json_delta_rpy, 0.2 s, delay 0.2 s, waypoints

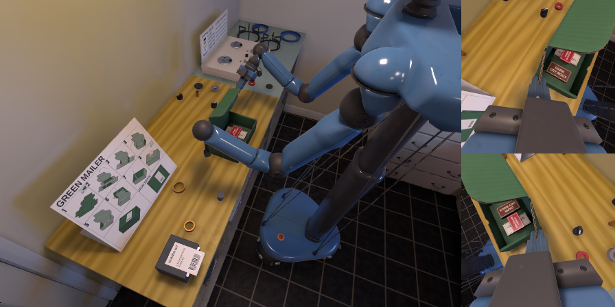R 585 -177 202, 27 59 -76, 93 -38 4, 2. L 591 170 203, 25 -60 -76, -94 -34 -4, 2. Base. Camera 224 821 1003, 22 -58 -79, -92 -39 3

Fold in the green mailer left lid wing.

{"right": {"position": {"x": -21.1, "y": 13.8, "z": -2.1}, "rotation": {"roll": 1.3, "pitch": -0.8, "yaw": -23.7}, "grip": 0.00}, "left": {"position": {"x": -20.7, "y": -12.8, "z": -3.0}, "rotation": {"roll": -1.3, "pitch": -0.6, "yaw": 23.7}, "grip": 0.00}, "base": {"forward": -0.2, "left": -0.5, "turn_left": 0.0}}
